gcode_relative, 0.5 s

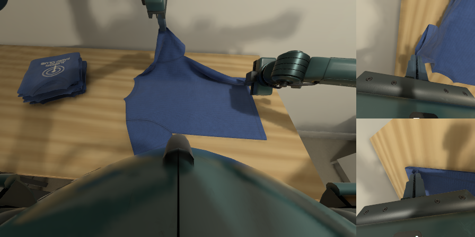R 524 -274 32, 66 -5 -75, -75 5 -66, 2. L 626 53 190, 39 -4 -92, -92 7 -39, 2. Base. Head 0 54. Camera 102 0 380, 58 0 -81, 0 -100 0

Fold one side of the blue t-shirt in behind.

T1 G91 G1 X0.0 Y0.0 Z0.0 A0.0 B0.0 C0.0 S0.9
T2 G91 G1 X-21.9 Y-1.9 Z-5.8 A0.1 B-0.8 C-8.1 S0.0
